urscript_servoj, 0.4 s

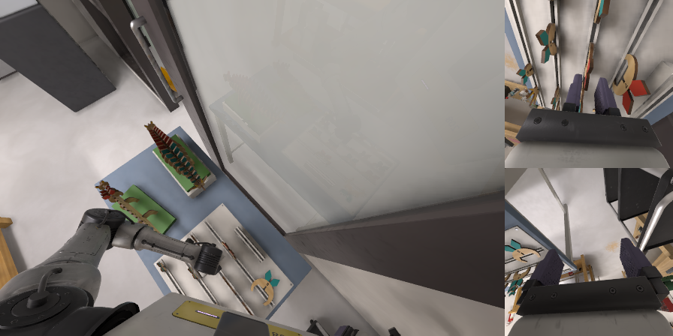R joints -66 21 19 133 -149 87 -139, -23 -371 184, -30 7 -95, -62 -77 14, 94. L joints 20 40 -98 123 25 -87 -30, 98 152 119, -16 11 -98, 82 -54 -20, 24. Torso joints 683. Camera 215 13 921, 36 9 -93, 24 -97 0
servoj([-1.1575, 0.3581, 0.3236, 2.3172, -2.5924, 1.5224, -2.4347]) # right
rq_move(0) # right
servoj([0.3439, 0.6984, -1.7022, 2.1515, 0.4331, -1.5251, -0.5280]) # left
rq_move(190) # left
set_torso([0.683])

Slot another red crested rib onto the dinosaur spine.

servoj([0.3425, 0.6940, -1.7061, 2.1341, 0.4298, -1.5142, -0.5376]) # left
